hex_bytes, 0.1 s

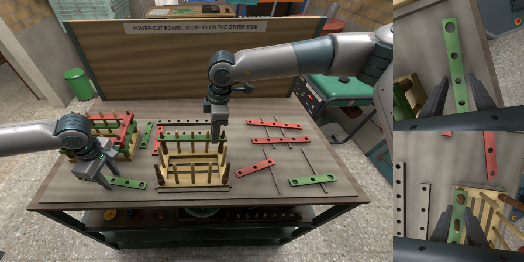R 60 465 408, -1 100 0, 1 0 -100, 27. L -310 568 292, 0 100 0, -16 0 -99, 46. Base. Camera 594, -1 73 68, 100 1 0

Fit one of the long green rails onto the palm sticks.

7FF80081C800800800FFF800800800800800800A3F800800800
